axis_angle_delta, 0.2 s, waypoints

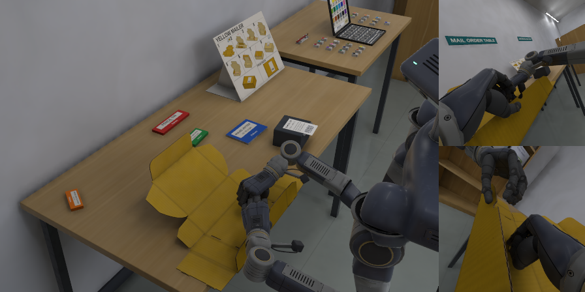R 504 -21 13, 13 43 -89, 26 86 45, 0, tips 21 44 80, 17 50 125, 6 44 75, -10 40 66, -22 39 60. L 426 20 81, 25 -74 -63, -48 47 -74, 26, tips 17 -27 125, 21 -68 125, 4 -68 125, -13 -68 122, -27 -70 109. Base. Camera -26 977 1040, 44 -70 -57, -84 -54 1

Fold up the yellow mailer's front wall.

right position: -0.2 0.1 -0.8; rotation: -0.71 0.65 0.26 0.9; thumb: 0.0 0.0 0.0; index: 0.1 -0.6 -0.2; middle: 0.0 0.0 0.1; ring: 0.0 0.0 0.0; little: 0.0 0.0 0.0
left position: 1.7 0.0 -0.5; rotation: 0.67 0.44 0.60 2.5; gripper: 0.8; thumb: -0.3 -0.8 -0.2; index: 0.0 0.0 0.0; middle: 0.0 0.1 0.0; ring: 0.0 0.0 0.0; little: 0.0 0.0 0.0
base: 0.0 0.0 0.0
